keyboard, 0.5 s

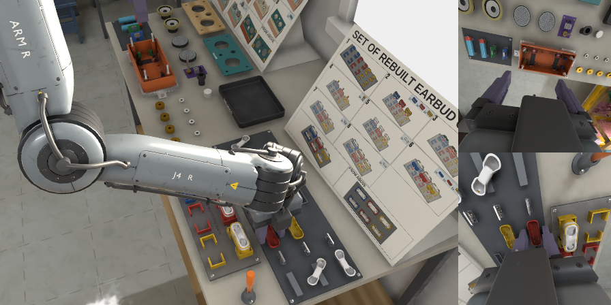R 81 766 456, 0 100 0, -93 0 -36, 32. L -242 606 1039, 0 100 0, 36 0 -93, 94. Base. Camera 1552, 0 75 66, 100 0 0

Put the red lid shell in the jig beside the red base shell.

R> x17
